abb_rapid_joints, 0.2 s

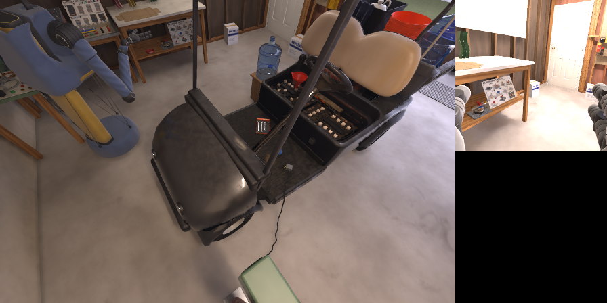R joints 6 19 -25 131 30 -43 89, 786 -176 963, 100 2 0, 2 -100 1, 152, tips 0 -92 177, 15 90 178, -15 90 178. Torso joints 607. Base. Camera -768 -1867 1822, 53 25 -81, 43 -91 0
MoveAbsJ [6.1,19.0,-25.2,130.8,30.2,-42.6,89.4], vmax, fine, tool0;
g_MoveTo 152.3;
Set_thumb [0.0,-91.9,176.6];
Set_index [15.2,90.3,178.2];
Set_middle [-15.2,90.3,178.2];
Set_torso [607.3];
Set_base [0.0,0.0,0.0];

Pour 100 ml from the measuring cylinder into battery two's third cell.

MoveAbsJ [6.2,19.0,-25.1,130.7,30.2,-42.6,89.5], vmax, fine, tool0;
Set_thumb [0.0,-91.7,176.7];
Set_index [15.2,90.1,178.2];
Set_middle [-15.2,90.1,178.2];
Set_base [18.3,0.0,-0.9];
